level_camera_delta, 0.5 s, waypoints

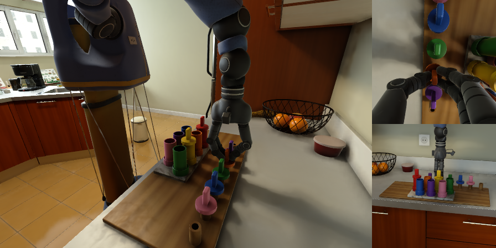R 124 284 464, 0 100 0, -90 0 44, 7, tips 0 -15 176, 15 15 178, -15 15 178. Base. Camera 365, -1 37 93, 100 2 0

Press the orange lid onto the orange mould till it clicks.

R480429522500500500493t500503499i500497499m500497499 B500500500
